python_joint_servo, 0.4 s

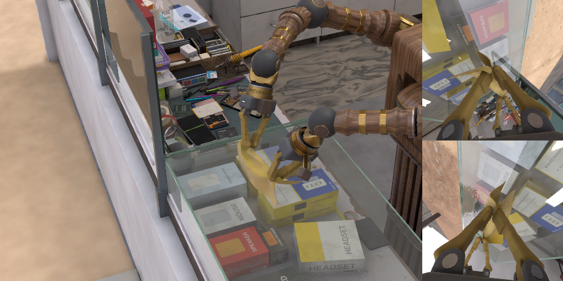R joints 116 10 67 62 -62 -55 -51, 639 4 249, 37 36 -85, -91 -5 -42, 2. L joints 126 29 53 78 -55 -49 -55, 631 149 250, 41 -32 -85, 91 6 42, 2. Torso joints 320. Camera 1174 1350 1365, -24 -76 -61, -94 34 -5
right.servo_j([2.017, 0.179, 1.176, 1.088, -1.078, -0.964, -0.892])
right.gripper.move(0.002)
left.servo_j([2.194, 0.498, 0.926, 1.357, -0.966, -0.854, -0.961])
left.gripper.move(0.002)
torso.move(0.320)

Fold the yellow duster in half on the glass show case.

right.servo_j([2.017, 0.183, 1.175, 1.089, -1.079, -0.963, -0.895])
right.gripper.move(0.000)
left.servo_j([2.195, 0.502, 0.924, 1.358, -0.967, -0.855, -0.964])
left.gripper.move(0.000)
